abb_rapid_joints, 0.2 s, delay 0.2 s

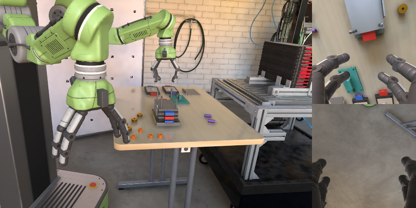R joints 34 -21 75 55 125 141 39, 411 -423 840, 0 0 -100, 61 79 0, 126, tips 18 -74 147, 18 74 147, -18 74 147, -18 -74 147. L joints 2 -25 80 56 49 -134 50, 490 212 853, 9 1 -100, -99 -5 -9, 63, tips 19 46 147, 18 -33 146, -18 -34 147, -18 34 146. Torso joints 663. Base. Camera 606 -846 1099, -14 93 -33, 98 17 5
T_ROB_R: MoveAbsJ [34.3,-20.6,75.1,55.1,125.1,141.2,38.7], vmax, fine, tool0;
T_ROB_R: g_MoveTo 126.1;
T_ROB_R: Set_thumb [18.4,-73.8,146.7];
T_ROB_R: Set_index [18.4,73.7,146.7];
T_ROB_R: Set_middle [-18.4,73.7,146.7];
T_ROB_R: Set_ring [-18.4,-73.7,146.7];
T_ROB_L: MoveAbsJ [1.7,-25.0,79.8,56.0,48.9,-133.7,50.4], vmax, fine, tool0;
T_ROB_L: g_MoveTo 63.2;
T_ROB_L: Set_thumb [18.5,46.1,146.7];
T_ROB_L: Set_index [18.4,-33.1,146.4];
T_ROB_L: Set_middle [-18.4,-33.6,146.7];
T_ROB_L: Set_ring [-18.4,34.5,146.3];
Set_torso [663.1];
Set_base [0.0,0.0,0.0];

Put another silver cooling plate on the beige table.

T_ROB_R: MoveAbsJ [34.3,-20.5,75.0,55.1,125.2,141.2,38.7], vmax, fine, tool0;
T_ROB_L: MoveAbsJ [-16.2,-29.3,85.4,53.0,43.4,-129.5,77.5], vmax, fine, tool0;
T_ROB_L: g_MoveTo 31.5;
T_ROB_L: Set_thumb [18.5,27.8,146.7];
T_ROB_L: Set_index [18.4,-18.5,146.4];
T_ROB_L: Set_middle [-18.4,-20.6,146.8];
T_ROB_L: Set_ring [-18.4,19.6,146.4];
Set_base [0.1,0.1,0.0];
